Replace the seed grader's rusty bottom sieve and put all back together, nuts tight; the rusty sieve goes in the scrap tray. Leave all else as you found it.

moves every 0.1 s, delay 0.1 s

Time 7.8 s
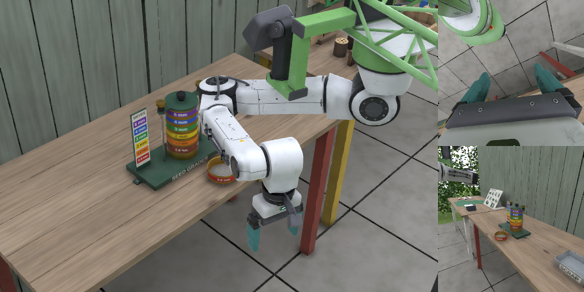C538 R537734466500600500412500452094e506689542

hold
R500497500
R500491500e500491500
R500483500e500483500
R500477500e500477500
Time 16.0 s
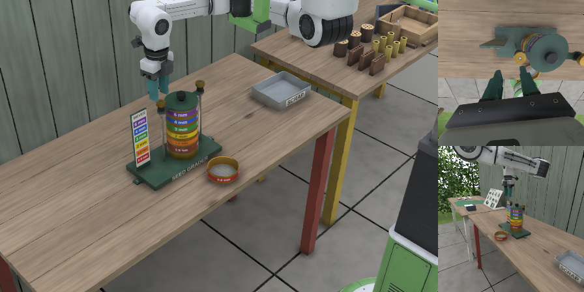C538 R462725600500600500557500582038e522674656

R490502516500519500500e503504501
R491501515501516500500
R493501512501514500500
R495500508500509500500
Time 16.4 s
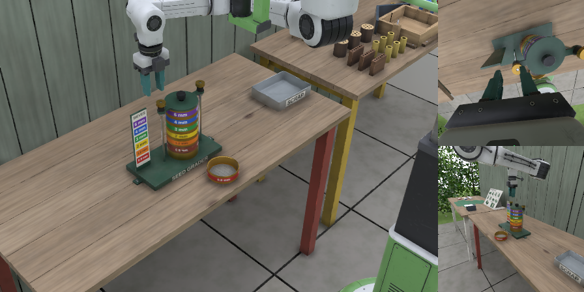C538 R457726607500600500578500563038e523676656

R497500505500505500500
R499500503
R500500501500501501500
hold
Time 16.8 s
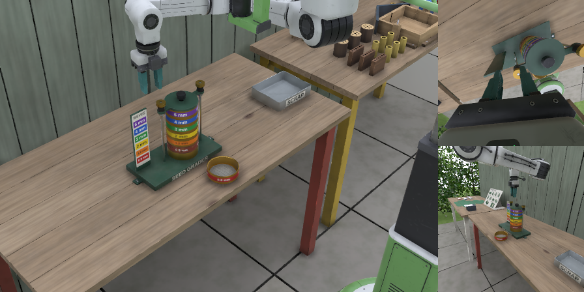C538 R456726610500600500583500555038e523675656

R500499500500500500500
hold
hold
hold
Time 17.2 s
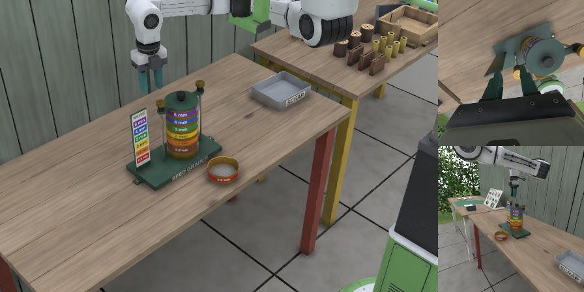C538 R456726610500600500584500555038e523676656

R507504496500506500500
R513509493500513500500
R515513492500517500500
R513516493500518500500
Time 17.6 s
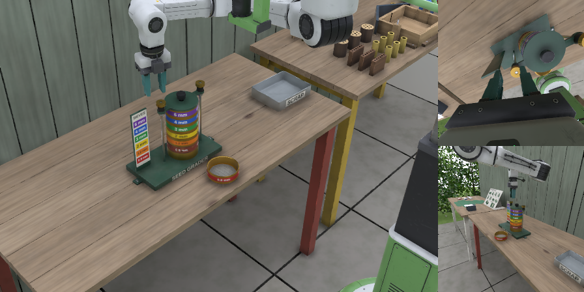C538 R459729608500600500590500544038e525677657

R510517495500518500500
R506516497500517500500
R502512498500513500500
R500509500500508500479
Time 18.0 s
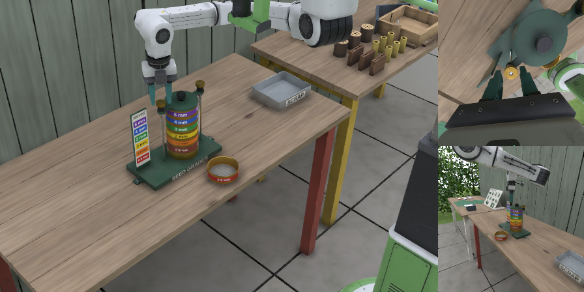C538 R463736606500600500598500519038e528683657

R500505500
R500502500
R500500500500500500500
hold
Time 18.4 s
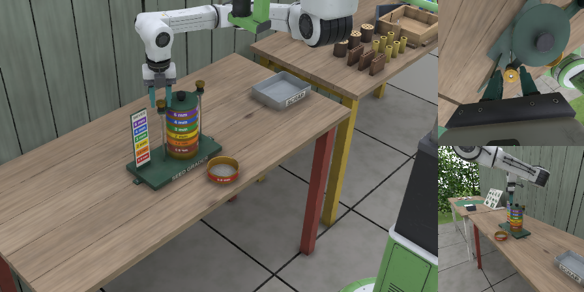C538 R463738606500600500599500514032e528685656

hold
hold
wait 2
R500500500500478500500
R500500499500456500500
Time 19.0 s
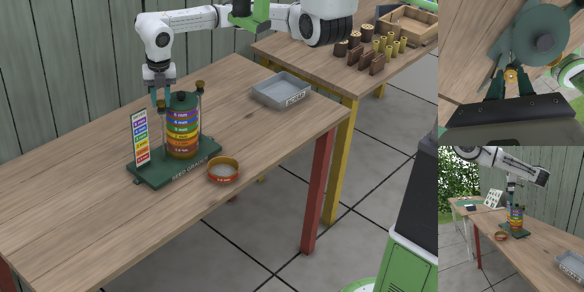C538 R463738606500600500598500518029e528685656

R501500499500447500500e499490503
R500500499500446500500
R500500500500447500500
R500500500500447500500
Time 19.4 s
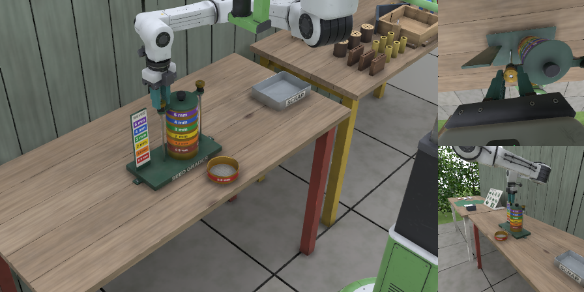C538 R463738606500600500557500582029e528680657

R500500499500446500500
R500500499500446500500e498492501
R500500499500447500500
R500500499500447500500
